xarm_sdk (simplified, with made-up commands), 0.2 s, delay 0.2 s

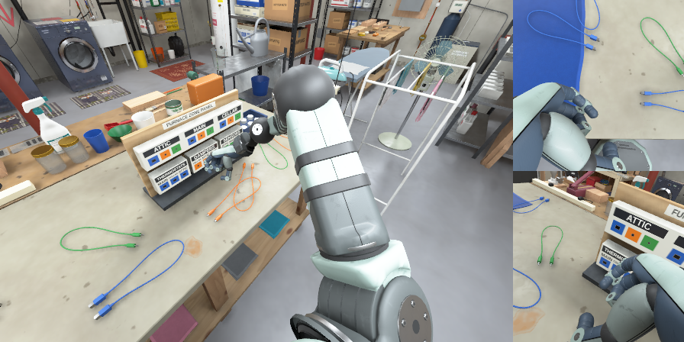R 532 -278 230, -14 53 -83, 97 26 0, 22, tips 14 15 91, 14 63 91, 5 37 62, -8 34 56. L 461 331 345, -21 -78 -59, -58 -39 72, 22, tips 13 -15 91, 14 -63 91, 5 -37 63, -8 -34 56. Base. Head -43 43. Camera 116 -56 685, 53 -50 -68, -68 -73 0
right.set_servo_cartesian([532.3, -277.8, 230.0, 179.7, -33.5, 105.2])
right.set_gripper_position(231)
right.move_thumb(13.7, 15.4, 90.7)
right.move_index(13.5, 62.9, 91.2)
right.move_middle(5.1, 36.8, 61.8)
right.move_ring(-8.3, 33.9, 55.6)
left.set_servo_cartesian([460.9, 330.9, 345.2, 129.1, -21.9, -31.5])
left.set_gripper_position(230)
left.move_thumb(13.2, -15.5, 90.7)
left.move_index(13.6, -63.0, 91.4)
left.move_middle(5.2, -36.8, 62.9)
left.move_ring(-8.5, -33.8, 55.8)
base.move(0.0, 0.0, 0.0)
head.move(-43.0, 43.0)

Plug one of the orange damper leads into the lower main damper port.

right.set_servo_cartesian([534.3, -290.8, 130.2, 179.4, -33.9, 101.2])
right.set_gripper_position(238)
right.move_thumb(13.7, 14.9, 90.6)
right.move_index(13.5, 64.0, 91.4)
right.move_ring(-8.0, 33.9, 56.0)
left.set_servo_cartesian([460.5, 331.1, 345.3, 129.1, -21.9, -31.5])
left.set_gripper_position(229)
left.move_thumb(13.2, -15.2, 90.9)
left.move_index(12.9, -63.0, 91.5)
left.move_middle(5.2, -36.8, 63.0)
left.move_ring(-8.6, -33.4, 55.4)
